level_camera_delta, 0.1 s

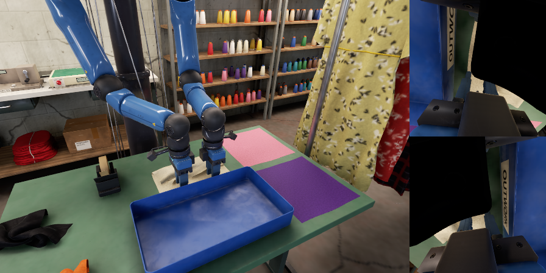R -84 526 608, 0 100 0, 42 0 -91, 30. L 25 526 657, 0 100 0, -42 0 91, 30. Base. Camera 548, 0 49 87, 100 1 0

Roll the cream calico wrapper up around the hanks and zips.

R498500496500500500497 L505500499500500500497 B500500500
